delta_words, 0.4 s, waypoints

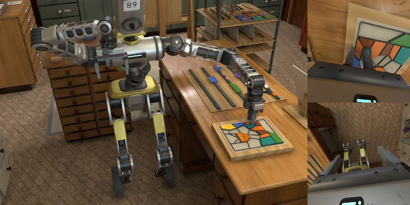R -203 579 1151, 0 100 0, -98 0 -22, 110. L 432 881 1190, 1 100 0, 16 0 -99, 24. Base. Camera 931, -3 54 84, 100 5 0

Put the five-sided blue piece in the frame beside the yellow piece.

R right 0 L right 15 up 22 away 158 cw 23 open 21
